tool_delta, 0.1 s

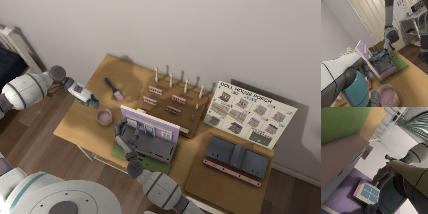R -162 1287 543, 34 -6 94, -94 -1 34, 53, tips 21 20 153, 34 93 154, 10 94 154. L -382 1266 642, 24 97 -9, -90 26 36, 19, tips 24 -30 133, 26 -86 135, 9 -54 93. Base. Camera 1441, 0 89 45, 100 0 0

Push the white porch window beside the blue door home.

R500500503499500500499t500499499i500500500m500500500 L499500500500500500501t500500500i500500500m500500500
